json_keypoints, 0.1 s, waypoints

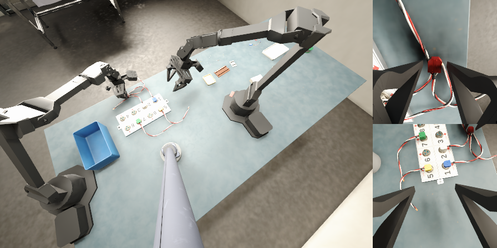R 275 -147 147, 0 51 -86, 100 -2 -1, 66. L 431 97 25, 1 0 -100, 99 -11 1, 39. Camera -110 -26 642, 32 -17 -93, -46 -89 0
{"right": {"points": [274.9, -208.2, 250.5, 231.9, -145.9, 148.0, 317.9, -147.6, 146.9]}, "left": {"points": [430.1, 97.4, 145.5, 460.3, 93.7, 25.7, 401.6, 100.1, 25.3]}}

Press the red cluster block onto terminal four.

{"right": {"points": [274.8, -208.4, 250.5, 232.0, -146.2, 147.8, 318.0, -148.0, 146.9]}, "left": {"points": [430.3, 96.9, 141.5, 460.7, 93.2, 21.7, 402.0, 99.6, 21.2]}}
